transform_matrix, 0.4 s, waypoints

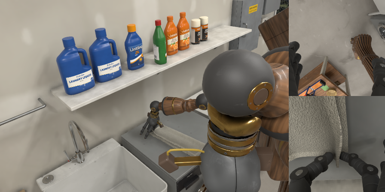R 684 -546 32, 19 -16 -97, 66 75 0, 8, tips 0 -15 145, 23 87 141, 0 11 146, -23 89 140. L 425 602 761, 0 0 -100, 0 -100 0, 126, tips 0 76 145, 23 -74 147, 0 -74 147, -23 -74 147. Camera 492 857 1129, 14 -86 -50, -99 -10 -10
right matrix: -0.726 0.661 0.189 0.684 0.641 0.750 -0.163 -0.546 -0.250 0.003 -0.968 0.032; gripper: 0.008; thumb: 0.000 -0.015 0.145; index: 0.023 0.087 0.141; middle: 0.000 0.011 0.146; ring: -0.023 0.089 0.140
left matrix: 1.000 0.001 -0.001 0.425 0.001 -1.000 0.000 0.602 -0.001 0.000 -1.000 0.761; gripper: 0.126; thumb: 0.000 0.076 0.145; index: 0.023 -0.074 0.147; middle: 0.000 -0.074 0.147; ring: -0.023 -0.074 0.147

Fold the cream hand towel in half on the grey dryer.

right matrix: -0.731 0.662 0.167 0.684 0.646 0.750 -0.143 -0.547 -0.220 0.003 -0.976 0.056; gripper: 0.071; thumb: 0.000 -0.045 0.145; index: 0.023 0.102 0.129; middle: 0.000 0.044 0.147; ring: -0.023 0.102 0.130
left matrix: 1.000 0.001 0.000 0.425 0.001 -1.000 0.000 0.601 0.000 0.000 -1.000 0.761
